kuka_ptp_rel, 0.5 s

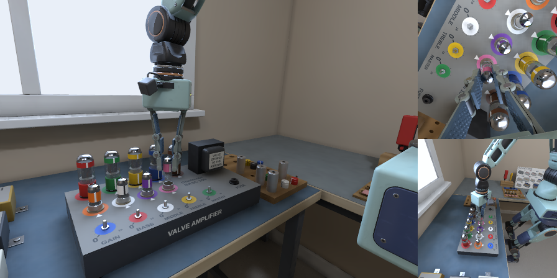R joints -22 35 -2 107 3 38 56, 474 167 124, -1 1 -100, 62 79 0, 19. Torso joints 388. Base. Camera 51 382 297, 76 -60 -24, -61 -79 5

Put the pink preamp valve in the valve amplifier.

PTP_REL {A1 0.16, A2 0.88, A3 0.04, A4 0.20, A5 0.10, A6 -1.06, A7 -0.22}
GRIP(8.4)
